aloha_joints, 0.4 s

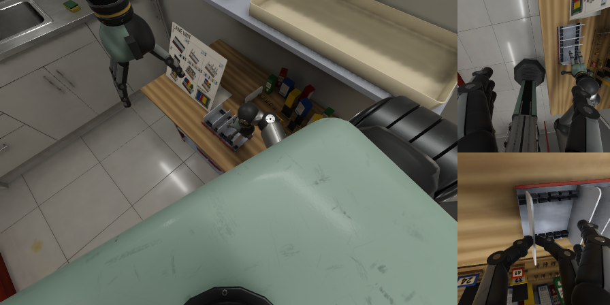R joints -8 2 15 109 -47 -89 18, 435 -312 91, 19 -12 -97, 95 26 16, 0, tips 0 -9 144, 23 78 145, 0 7 146, -23 78 145. L joints 130 3 -110 92 -71 40 -91, 484 -39 503, 0 0 -100, 0 -100 0, 126, tips 0 76 145, 23 -74 147, 0 -74 147, -23 -74 147. Torso joints 917. Base. Head -31 66. Camera 105 -32 820, 35 -21 -91, -52 -86 0
[2.274, 0.051, -1.920, 1.610, -1.235, 0.690, -1.590, 1.00, 0.000, 0.076, 0.145, 0.023, -0.074, 0.147, 0.000, -0.074, 0.147, -0.023, -0.074, 0.147, -0.144, 0.038, 0.266, 1.910, -0.818, -1.558, 0.311, 0.00, 0.000, -0.009, 0.144, 0.023, 0.078, 0.145, 0.000, 0.007, 0.146, -0.023, 0.078, 0.145, 0.917, 0.000, 0.000, 0.000, -0.543, 1.151]

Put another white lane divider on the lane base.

[2.274, 0.051, -1.920, 1.610, -1.235, 0.690, -1.590, 1.00, 0.000, 0.076, 0.145, 0.023, -0.074, 0.147, 0.000, -0.074, 0.147, -0.023, -0.074, 0.147, -0.155, 0.079, 0.229, 1.887, -0.801, -1.521, 0.340, 0.00, 0.000, 0.000, 0.140, 0.023, 0.077, 0.145, 0.000, -0.008, 0.139, -0.023, 0.078, 0.145, 0.917, 0.000, 0.000, 0.000, -0.542, 1.150]
